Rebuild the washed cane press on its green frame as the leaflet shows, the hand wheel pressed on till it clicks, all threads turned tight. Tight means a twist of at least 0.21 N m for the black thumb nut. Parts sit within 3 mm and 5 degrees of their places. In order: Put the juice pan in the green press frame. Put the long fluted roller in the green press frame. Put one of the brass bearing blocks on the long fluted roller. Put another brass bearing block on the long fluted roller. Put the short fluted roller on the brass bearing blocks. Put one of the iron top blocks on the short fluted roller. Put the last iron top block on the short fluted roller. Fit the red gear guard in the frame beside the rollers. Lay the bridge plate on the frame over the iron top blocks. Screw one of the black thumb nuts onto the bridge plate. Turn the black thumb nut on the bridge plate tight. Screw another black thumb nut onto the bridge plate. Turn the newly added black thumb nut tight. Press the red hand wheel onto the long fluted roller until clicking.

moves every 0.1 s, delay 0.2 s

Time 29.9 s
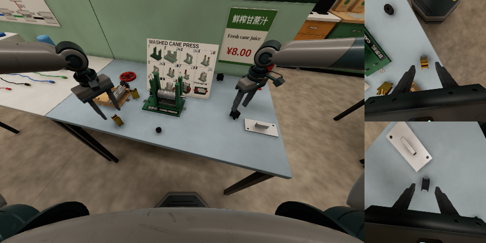C553 R577617364500600500411500454063e641530310 L417614350500600500440500420063e356527294 E500552

hold
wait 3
L501498499
L502498499
hold
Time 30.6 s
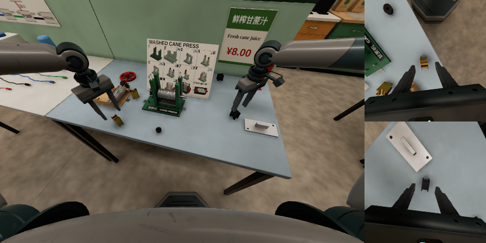C553 R577617364500600500411500454063e641530310 L417614350500600500440500420063e356527294 E500552

L501499499
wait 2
L500508501
L500517502
L500525502500500499500
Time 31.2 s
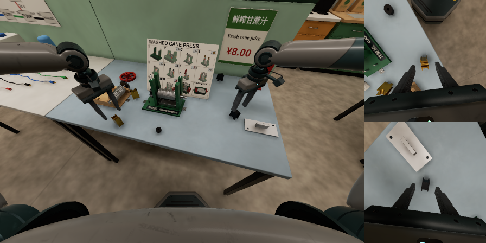C553 R577617364500600500411500454063e641530310 L418614350500600500440500420063e356527294 E500552

L500527501
L499525500
L500520500
L500512499
